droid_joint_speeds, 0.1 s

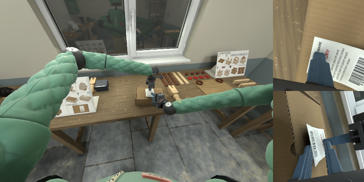R joints 84 54 -122 131 -23 -55 26, 679 -136 108, 86 40 -31, 35 -2 94, 22. L joints 92 14 -108 93 83 -71 -11, 773 -127 96, 14 0 -99, -99 4 -14, 0. Torso joints 721. Base. Head 0 43. Camera 146 -3 665, 73 0 -69, 0 -100 0

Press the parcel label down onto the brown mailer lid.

[0.06, 0.15, -0.12, 0.20, -0.09, -0.06, -0.01, 0.80, -0.01, 0.00, -0.01, 0.00, -0.01, 0.01, 0.00, 1.00, 0.009, 0.000, 0.000, 0.00, 0.00, 0.00]
